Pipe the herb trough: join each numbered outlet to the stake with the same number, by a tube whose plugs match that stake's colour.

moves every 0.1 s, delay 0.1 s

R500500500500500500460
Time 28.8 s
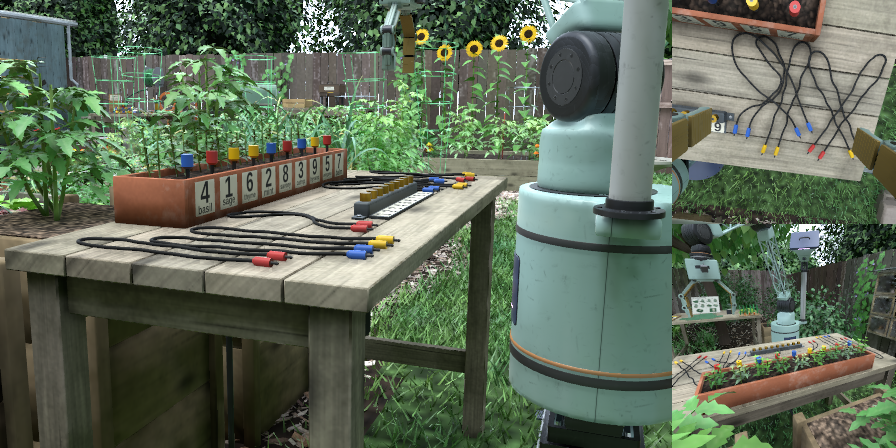C510 R539476712500600500535500594176e576343611

R504505502499501499460
R510512505497502497460
R517520508495504494460
R523525511493505492460
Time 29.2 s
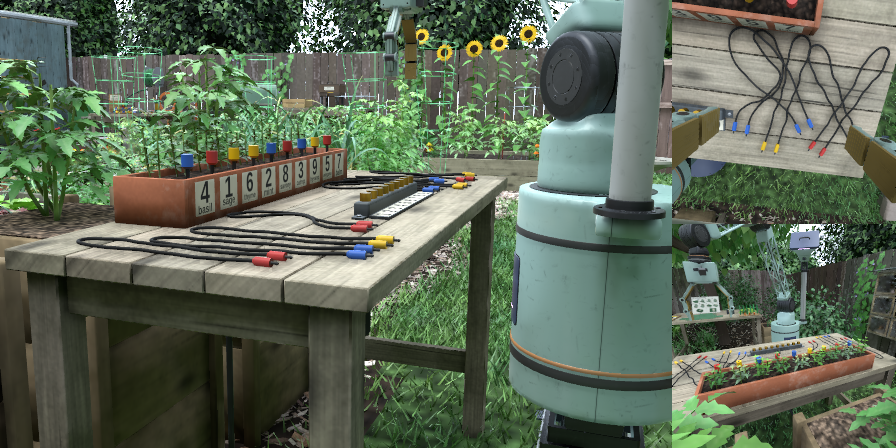C510 R542480713503600497538502593155e576345613

R528530513492506491460
R531535515492506489460
R532538515492507487460
R534539516491508486460
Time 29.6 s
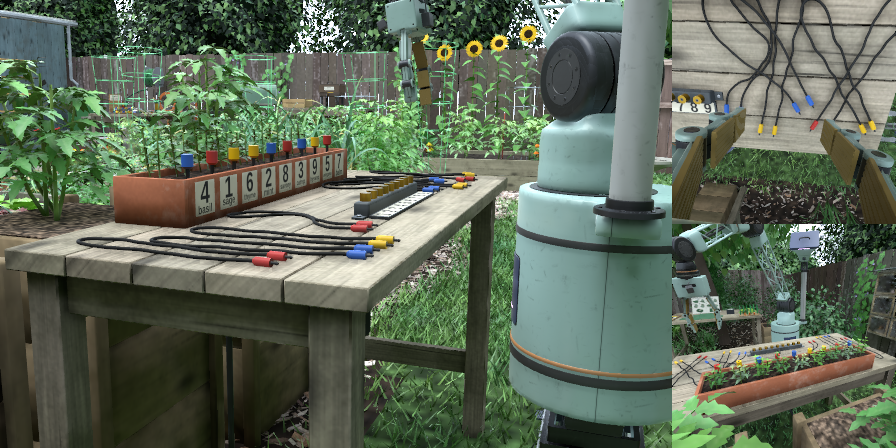C510 R555493719516597484547507588097e573355629

R535541515491508485468
R533542514492507485500
R530542512492507484500
R529542510492507484500
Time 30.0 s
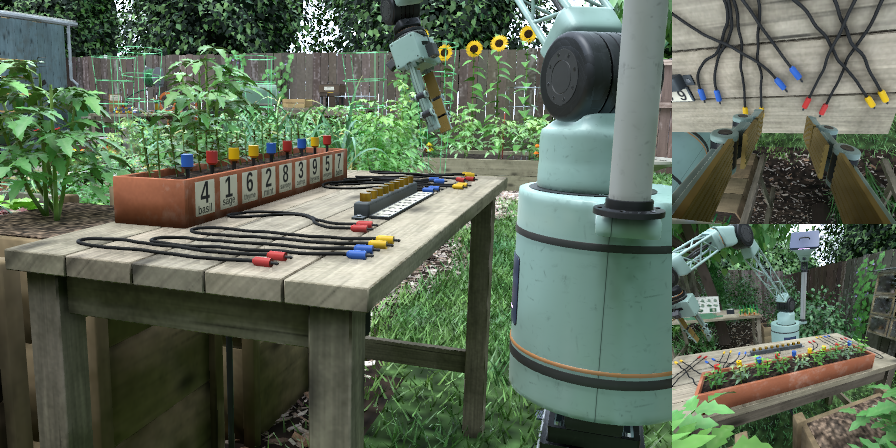C510 R571513726534588466560508579058e570381656

R525541507493507485500
R520538503494506486500
R513534500495505487500
R508528497495504488500
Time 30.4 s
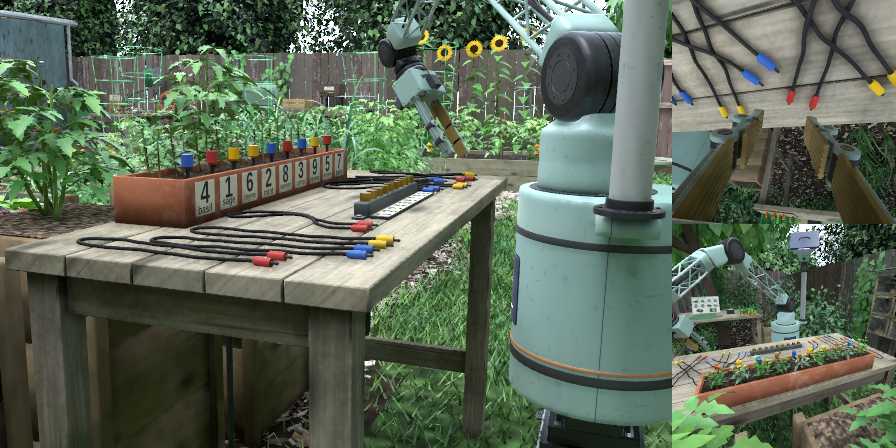C510 R579528728544577454569504573058e568398668

R504518497497502492500
hold
R500500499
hold
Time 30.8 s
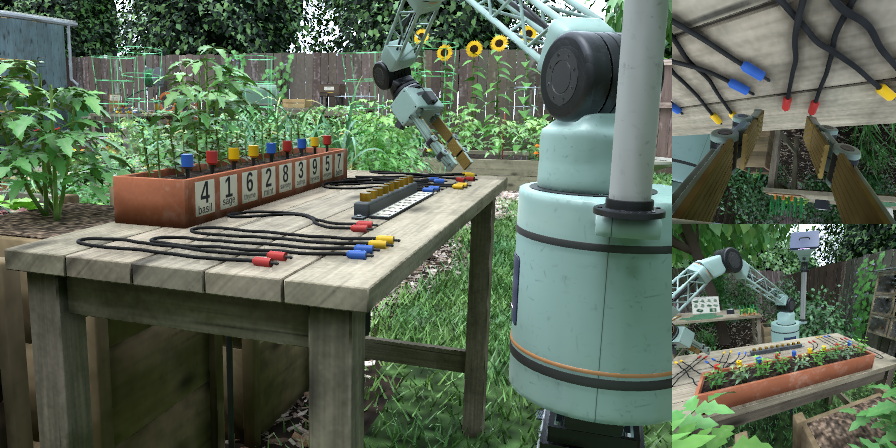C510 R581534727550571450571500570058e565410674

R500500500500500500469
R501505499
R503513497
R503517497
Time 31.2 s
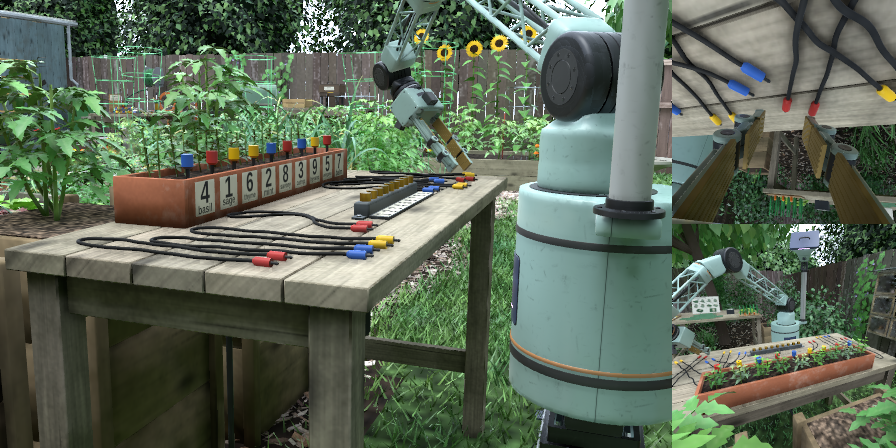C510 R581536727550571450571500570048e565410674

R502517498500499500500
R501513499
R501509499
R500505500
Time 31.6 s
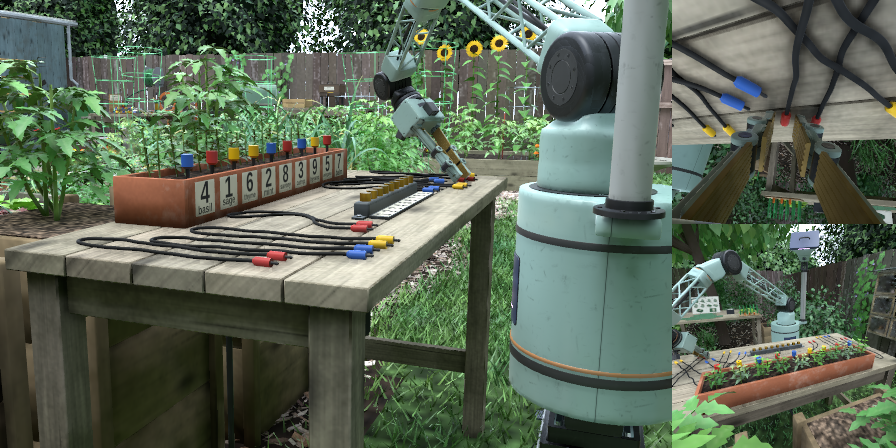C510 R582542726551570450570500571027e565413676

R500504500500500501473
hold
hold
hold
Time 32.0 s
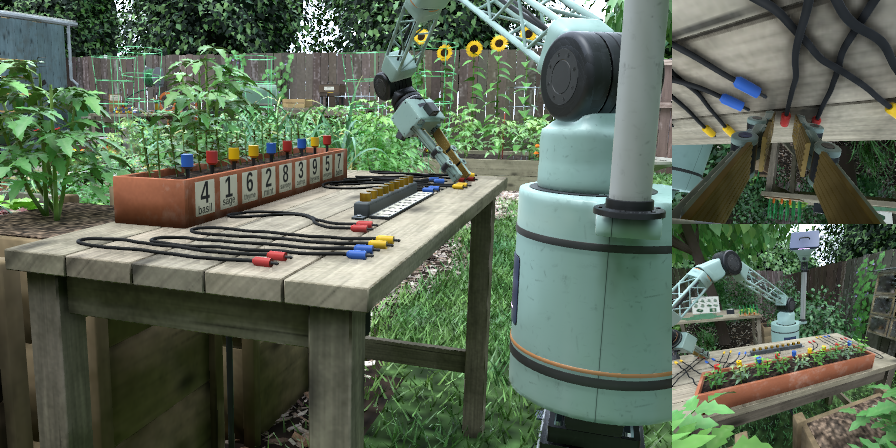C510 R582542726550570450570500571023e565414676

hold
hold
hold
hold
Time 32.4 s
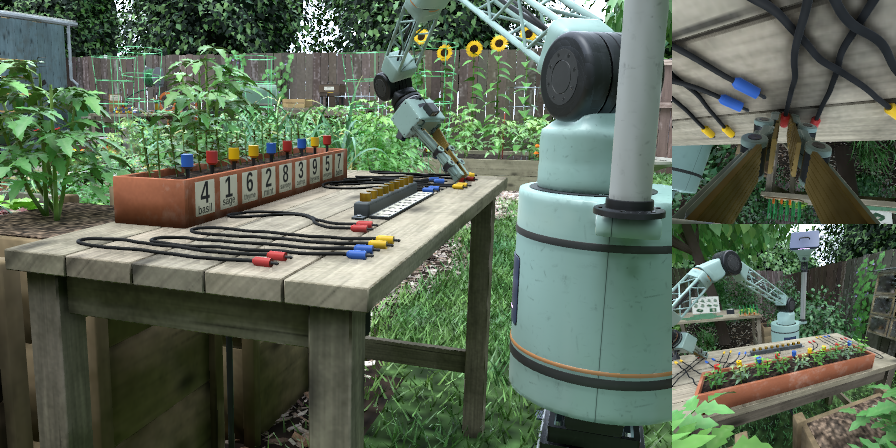C510 R582543726550570450570500571011e565414676

R500495499503502504500
R500486499506504508500
R500475499509505512500
R498470500511506515500
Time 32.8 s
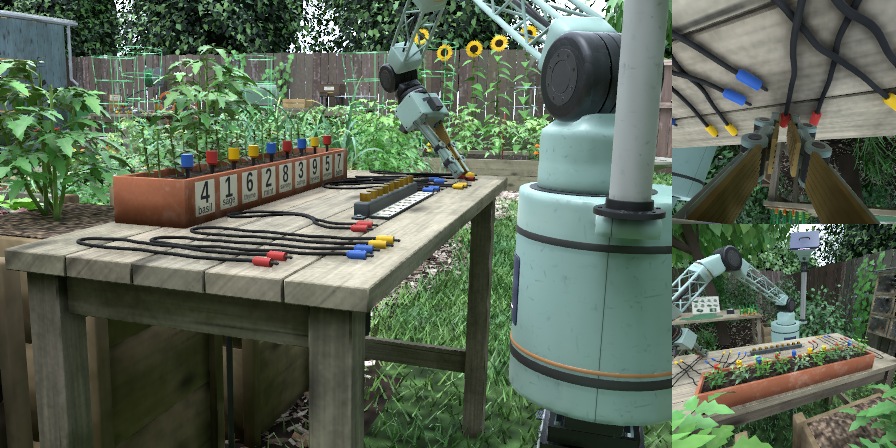C510 R582537726542578454573501568011e570403671

R495466499512506515500
R490465498512505515500
R484464497512505515500
R479465496513505515500
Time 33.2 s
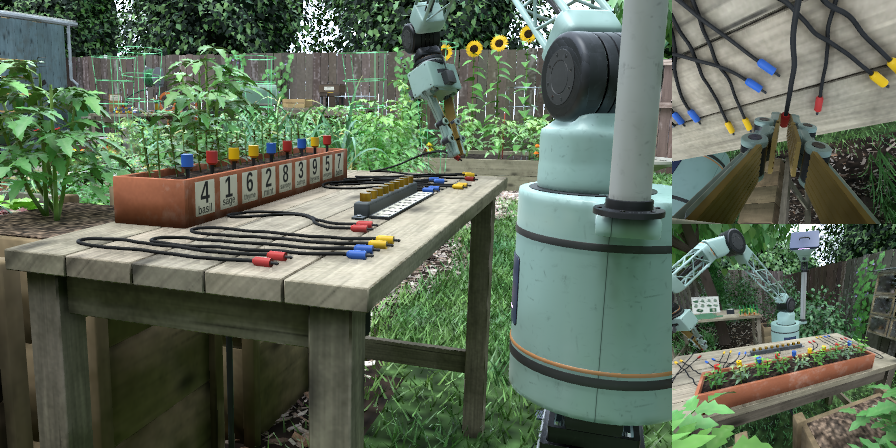C510 R579524725523591465577505564011e578384660

R472467496513504515500
R467469495513504514500
R462471495513504514500
R458472495514504514500
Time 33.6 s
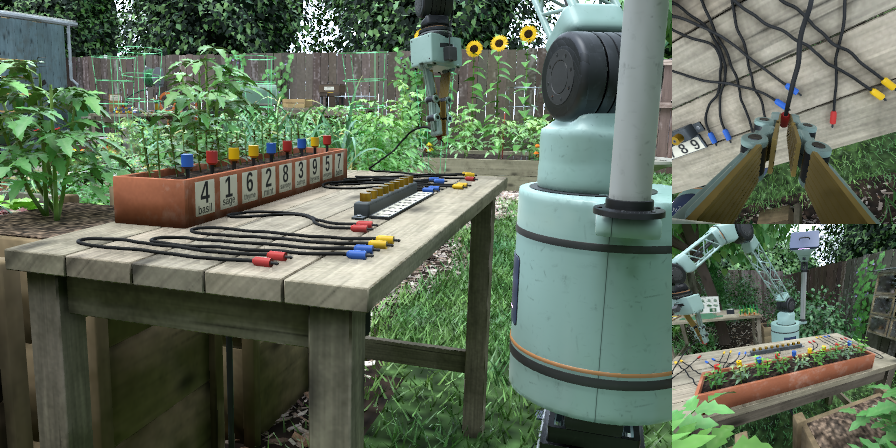C510 R566511723503599483579508560011e583364642

R454475496514504514500
R451477496514505514500
R450480496514505514500
R449482497514505513500
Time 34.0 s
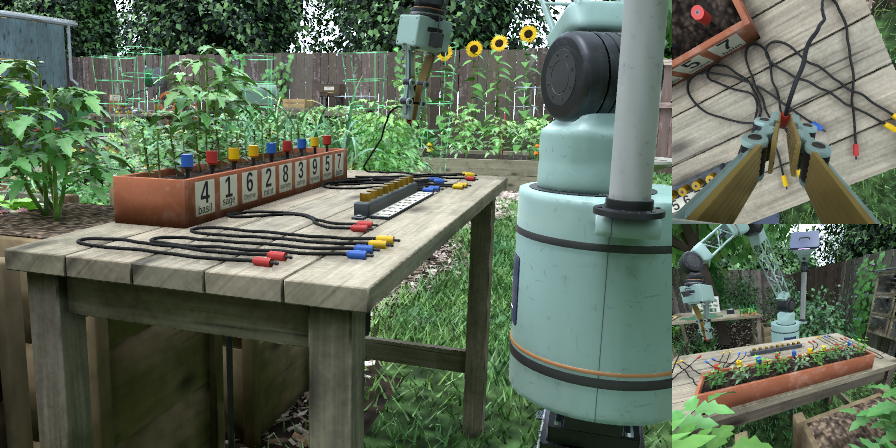C510 R546500721484599505582511557011e583350625

R447486499515506512500
R446489500515507511500
R448492501516508510500
R450496502516508508500
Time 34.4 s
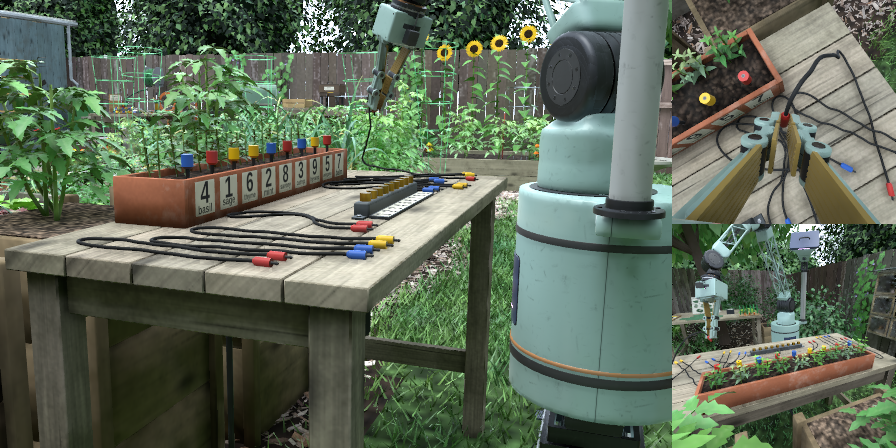C510 R521494720470590531586511550011e577342609

R453500503516509506500
R456503504515510504500
R462508503514510502500
R467512503512509501500
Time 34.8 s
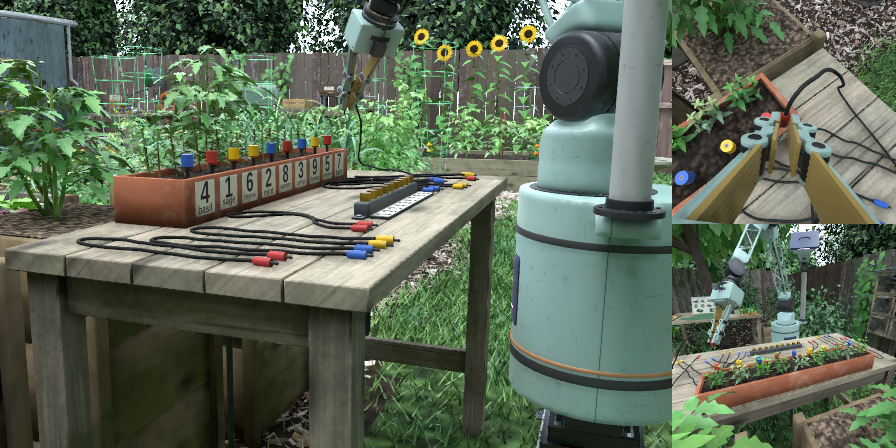C510 R503496722471579554592507539011e566343605

R472514503510509500500
R483523501508509498500
R488520501507507498500
R495519499504506498500
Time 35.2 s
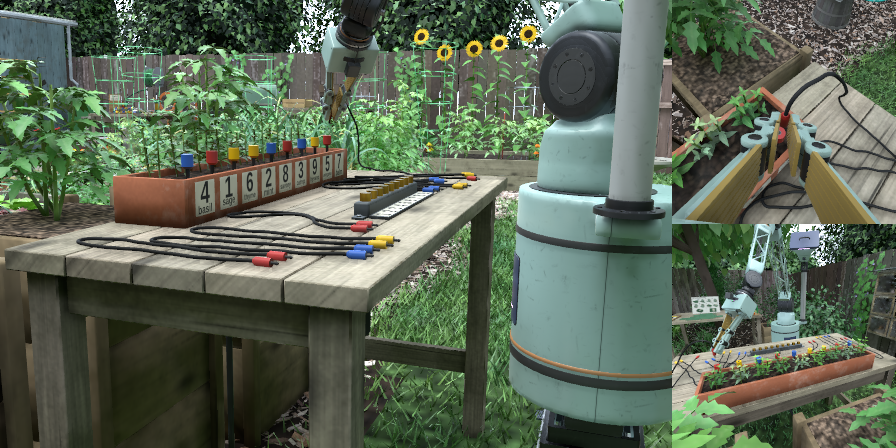C510 R495503723480572567596501527011e552348608

R498512499502503499500
hold
hold
hold
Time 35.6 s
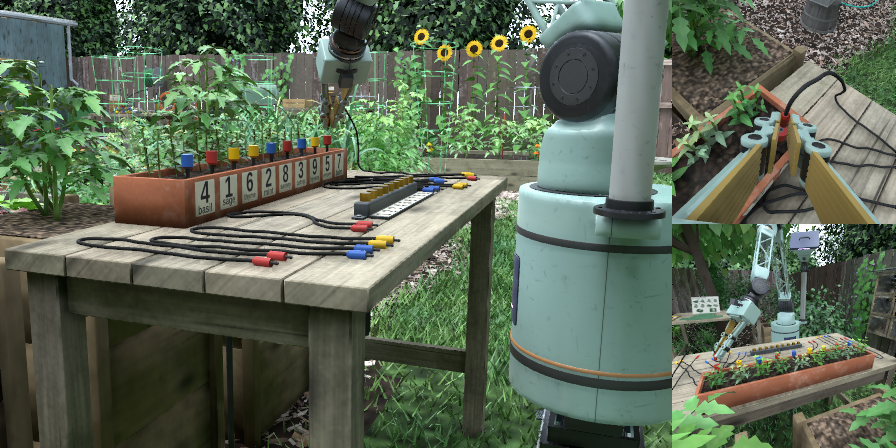C510 R495506722483571569597500524011e549350609

hold
hold
R499504500
R498508501
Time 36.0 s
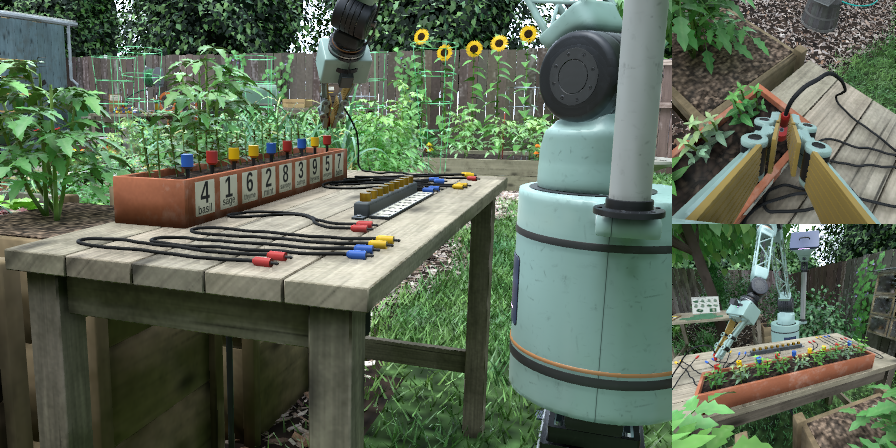C510 R494507722483571568597500524011e549351610

R499509501
R500507500
R500505500
R500505501
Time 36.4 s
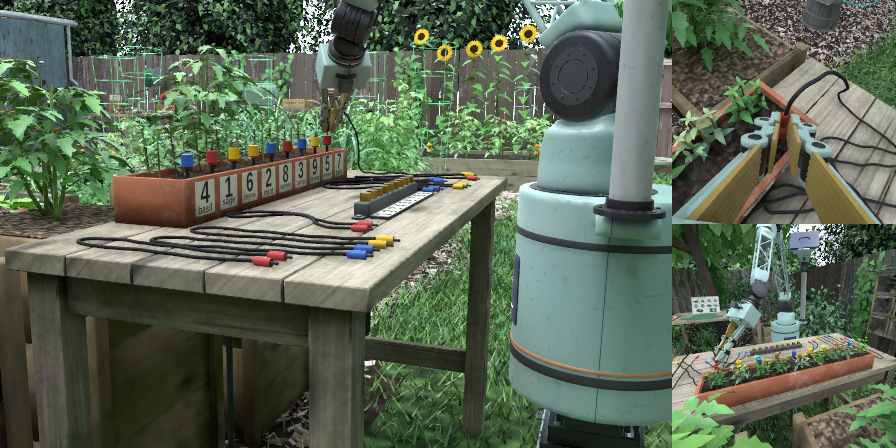C510 R494510723483571569597500524011e547352612

hold
hold
R499503501499500500500
hold
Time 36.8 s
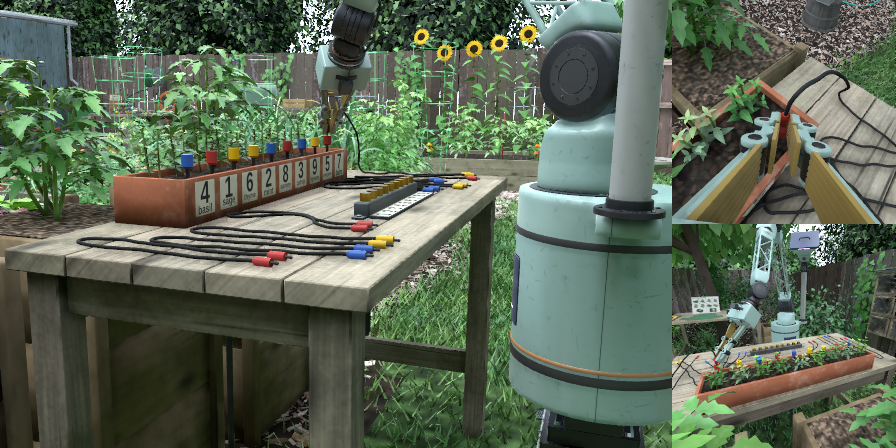C510 R494510723483571569597500524011e547353612

hold
R500506500
R500510501
R499515501498500499500
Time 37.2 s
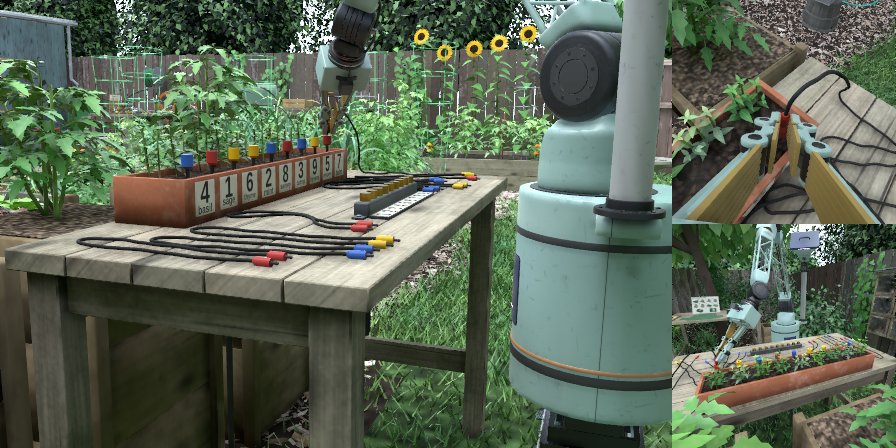C510 R494511723483570569597500524011e547353612

R499517501497500499500
R499518502
hold
hold
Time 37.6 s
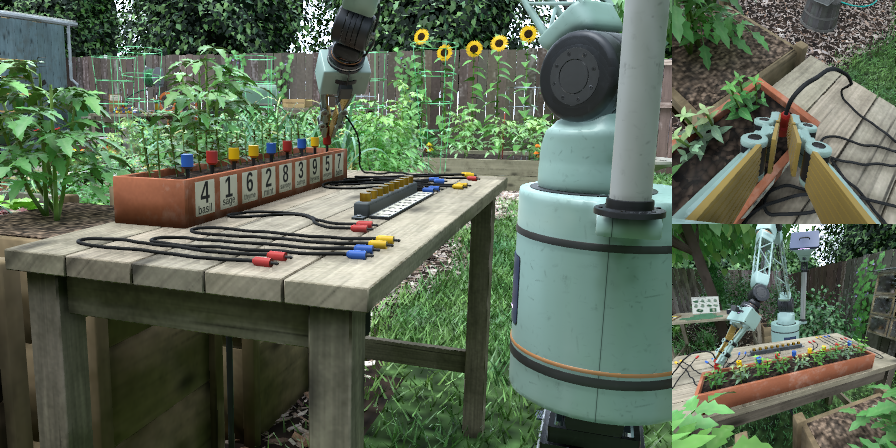C510 R494513723483570569597500524011e546354613

hold
R500507500
R500503499498499500500
R500501499499499500500
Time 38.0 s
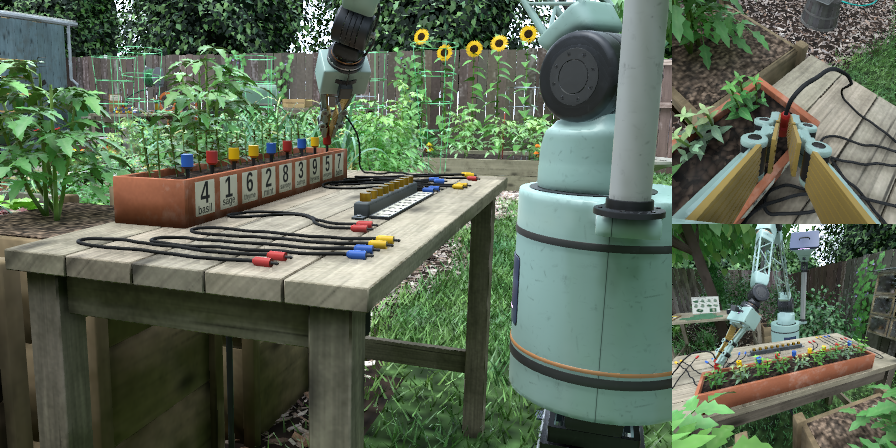C510 R494513723483571568597500524011e546354613

R500500499
R500499499
hold
R500500499501500501500
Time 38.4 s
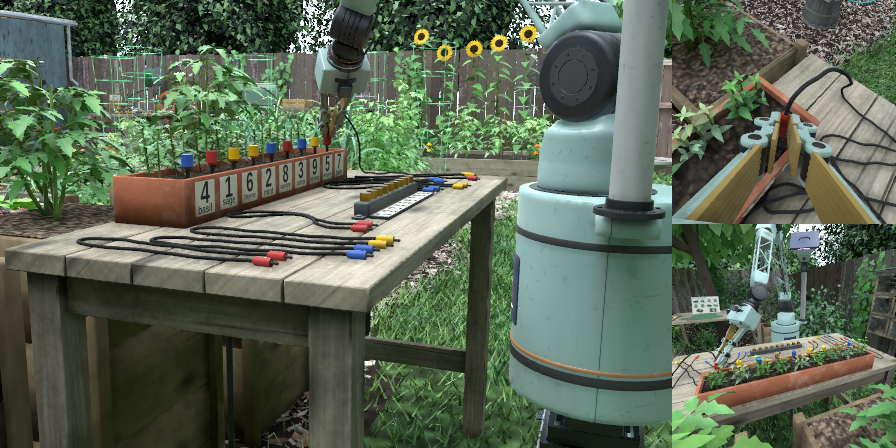C510 R494513723483571568597500525011e547354613

hold
R500499499
R500499499500499501516
hold
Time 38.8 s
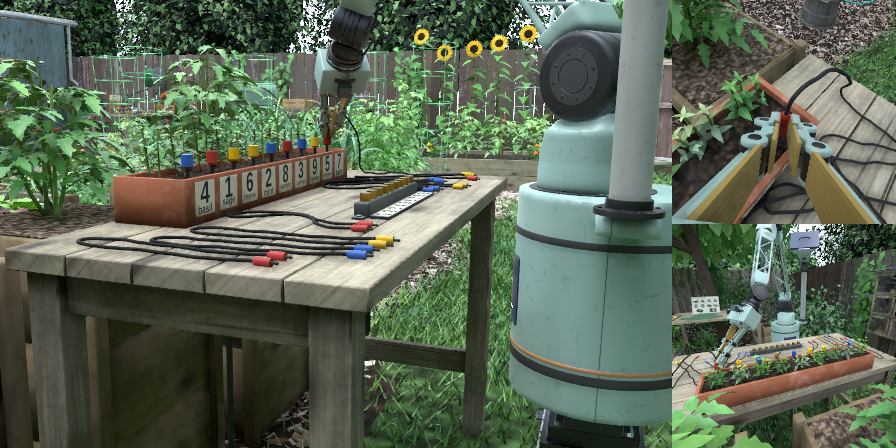C510 R494513723483571569597500524011e546354613

hold
hold
R500500499
R501496495
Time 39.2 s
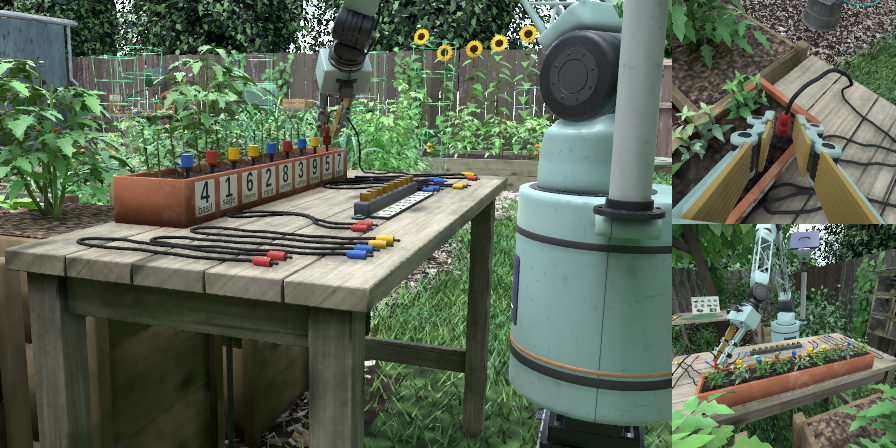C510 R494513722482571569597500525027e547353613

R502490490
R505481482
R507476477
R509472481500496498500
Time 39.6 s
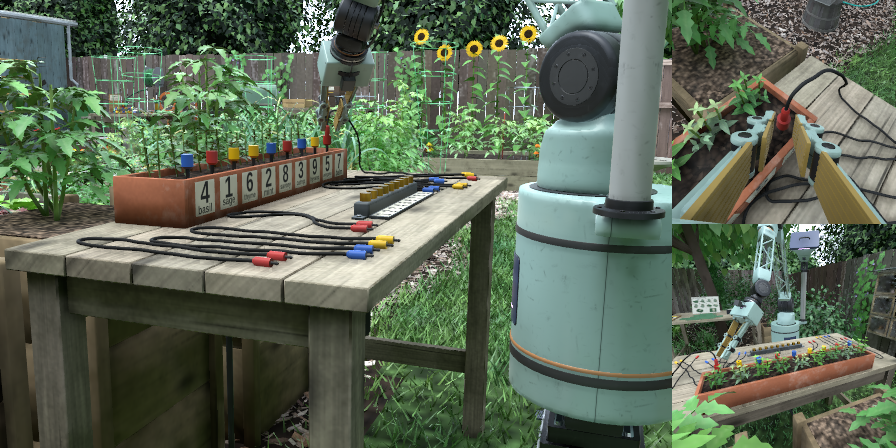C510 R496505715482570569597500525027e551347605

R512473488499491495531
R518475496498488493500
R523477500498485492500
R528482506498484491500
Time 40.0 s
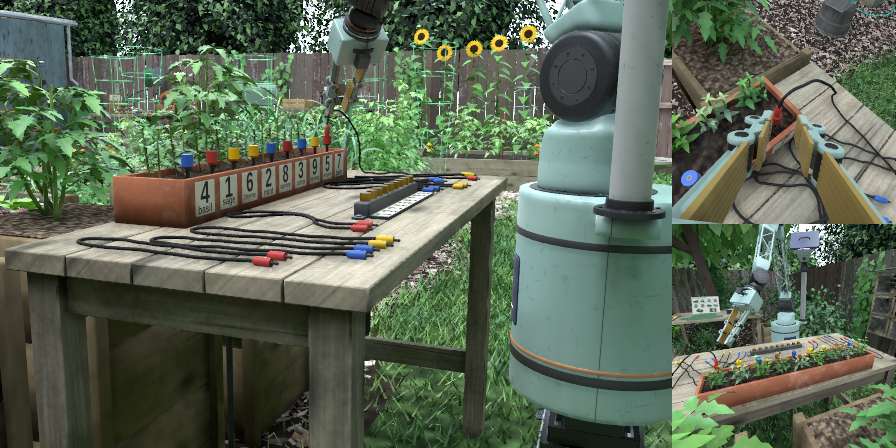C510 R503494712477573565591492541046e563339597

R532487510497484491500
R534494514496485491500
R537500516496485490500
R539506517495485490500
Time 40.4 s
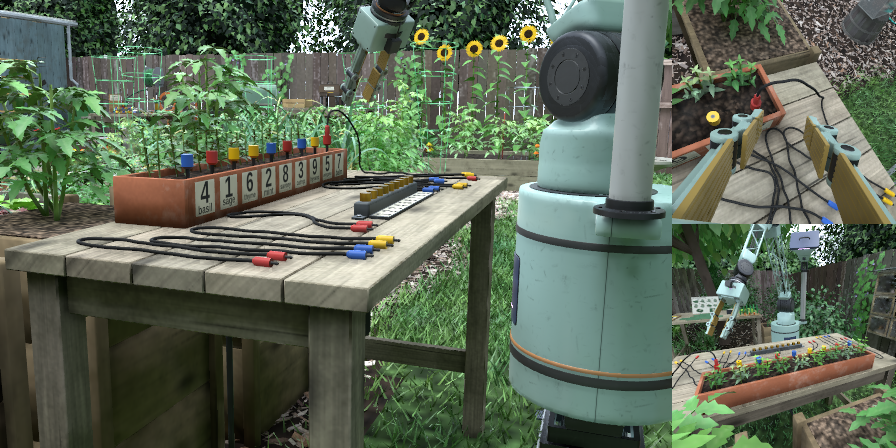C510 R516490717474578556578483560058e572337597

R542513517495485490500
R543517519495486489500
R542519520494487488500
R543521521494488487500
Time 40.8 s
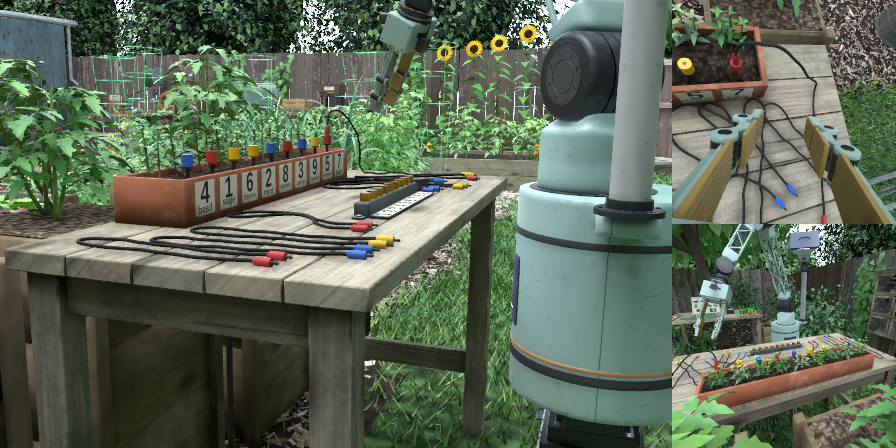C510 R533495725475587543559478578058e580340605

R543522520494488487500
R542522520494489486500
R542522520495490485500
R541520519495491484500
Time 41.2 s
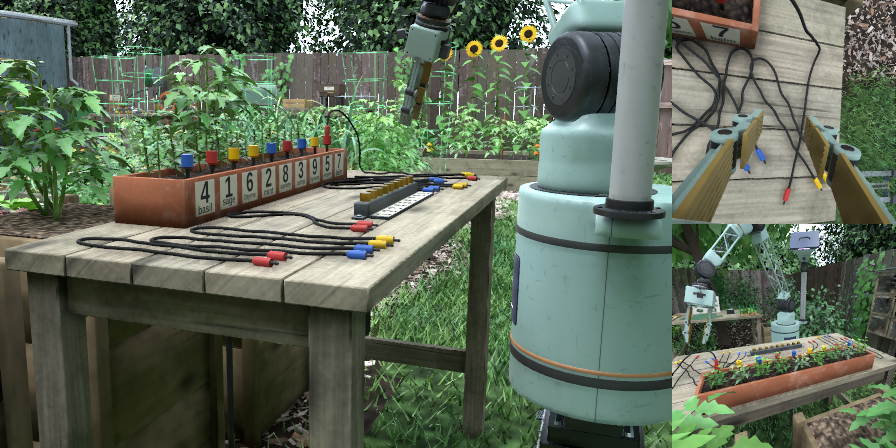C510 R552504734485594530539478590058e584347619

R540518518495492483500
R537518518495492482500
R535517517496493481500
R533516516497493481500
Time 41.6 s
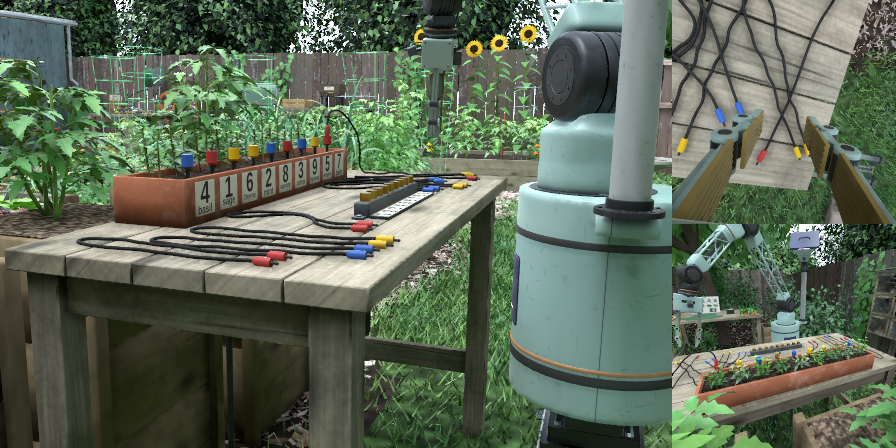C510 R571513742506598520518479596058e584357635

R530515515497494481500
R527515514497494480500
R524515513497494480500
R520516512497494480500
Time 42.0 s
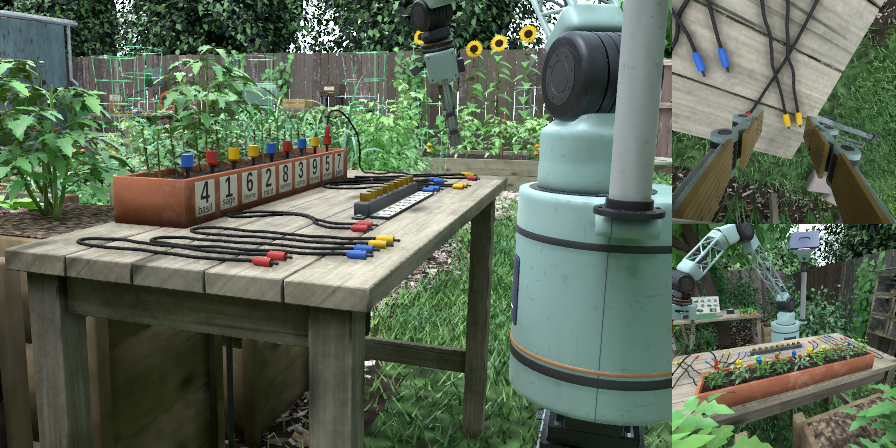C510 R585520748529594515503483599058e580367645

R517517510497494480500
R512518508497493480500
R508518506497493481500
R504518506496493481500
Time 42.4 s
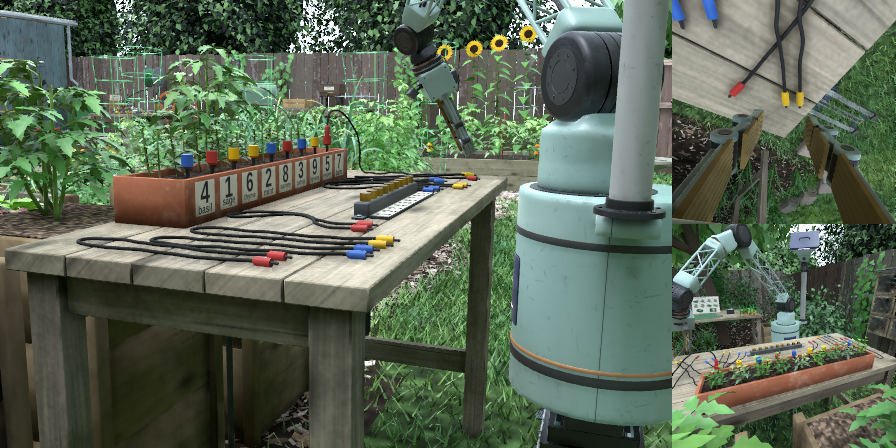C510 R591526752549586513491490599058e574376652

R501518504496492482500
R499515503497493485500
R498511501499495488500
R497507500500497493500
